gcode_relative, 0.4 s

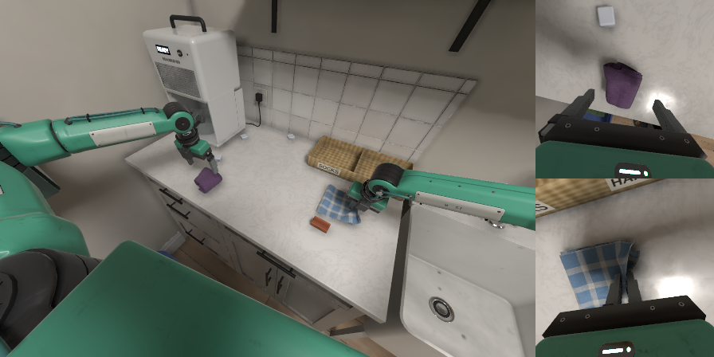R 607 -118 19, 24 9 -97, -17 -98 -13, 10. L 514 454 108, 11 -2 -99, -6 -100 1, 108. Base. Head 22 46. Camera 130 32 575, 64 26 -72, 37 -93 0

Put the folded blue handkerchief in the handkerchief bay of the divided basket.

T1 G91 G1 X0.3 Y3.4 Z7.7 A-2.8 B5.6 C1.1 S47.4
